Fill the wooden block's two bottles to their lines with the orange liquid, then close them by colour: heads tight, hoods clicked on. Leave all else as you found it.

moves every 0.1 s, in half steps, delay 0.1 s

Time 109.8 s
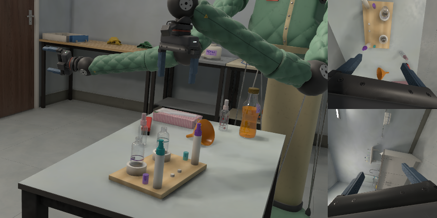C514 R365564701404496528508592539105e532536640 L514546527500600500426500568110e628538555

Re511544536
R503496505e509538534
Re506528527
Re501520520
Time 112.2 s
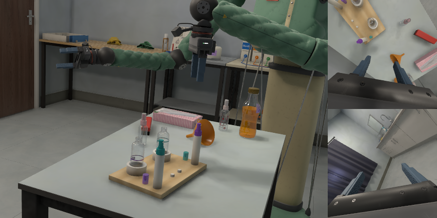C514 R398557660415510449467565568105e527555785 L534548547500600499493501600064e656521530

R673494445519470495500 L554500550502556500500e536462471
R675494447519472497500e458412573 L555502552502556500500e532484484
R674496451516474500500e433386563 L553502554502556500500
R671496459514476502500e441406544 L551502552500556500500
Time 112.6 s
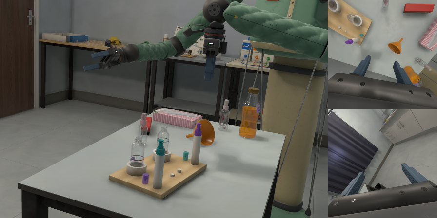C514 R432557650426520436456557569105e520538802 L544548558500600500532500595064e665516525

R677502462512476502500e474450525 L553502554500556500500
R679502462512476504500e503492510 L555502554500556498500
R674500466509478507500e512510502 L554500550502554498500
R678504468509478507500e521524497 L553500552502556500500
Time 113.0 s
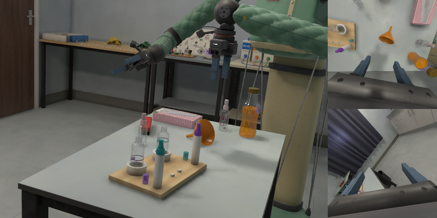C514 R467559642436524427444550566105e520532807 L555549568500600500566500575064e671514524

R678506470509480509500e529536492 L553500552502556500500
R676506472507480511500e538546489 L553500552500556500500
R673510475506480513500e544552486 L551502552500554500500
R675512478506480515500e551558483 L553502552500556500500
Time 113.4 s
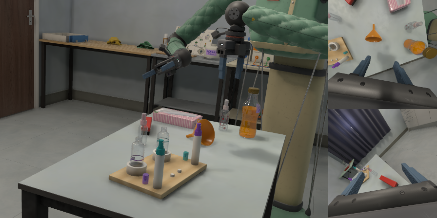C514 R503562637445525420432542560105e528540806 L566550579500600500590500543064e677513522

R675512478506482517500e559560480 L553502552500556500500
R674514480505482519500e568564479 L553502552500556498500
R676516482505482519500e575562480 L553502552500556498500
R676520486505482521500e581560481 L555502552502554500500
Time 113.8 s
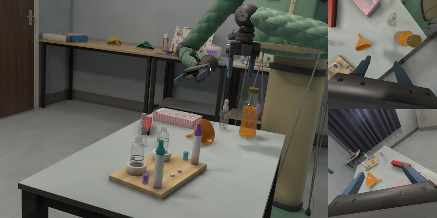C514 R539565633452522415420529553105e543553803 L576551590500600499600500503064e680511521

R669518487503482523500e583556481 L554500550502554500500
R671522489505482525500e588552480 L553502552500556500500
R669524489505482525500e594548481 L551502552500554500500
R655528489503484525500e603540486 L546502547500550498500
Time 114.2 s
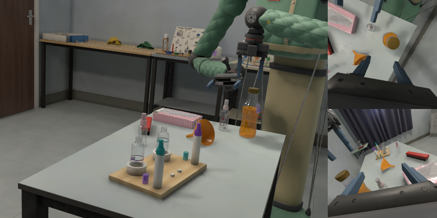C514 R574569630459517410411513543105e562563800 L587551600500600500594500465064e683510521

R641536485503486523500e597538483 L544502544500546498500
R606544480502490516500e568530475 L532500533500534500500
R570552475501492510500 L521500521502522500500
R542558474 L511498512
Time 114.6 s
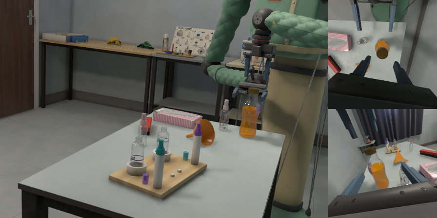C514 R597579626464514408407501537105e578570796 L594552607500600500582500442064e684509521

R518554474
R507542481 L499498504500500500500
R504526488
R503512496502500500500
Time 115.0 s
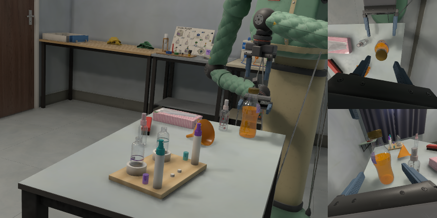C514 R600588621464514408407500536105e581573792 L595552607500600500581500441064e684509520

hold
hold
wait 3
R498498502 L499496504
hold
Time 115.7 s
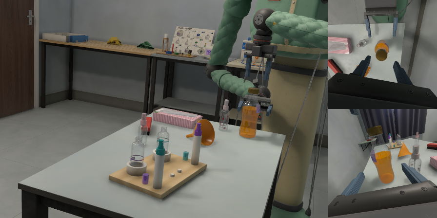C514 R600588621464514408407500536105e582573791 L595552607500600500581500441064e684509521

L499496504
R500498502
hold
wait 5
R497500494 L499504504
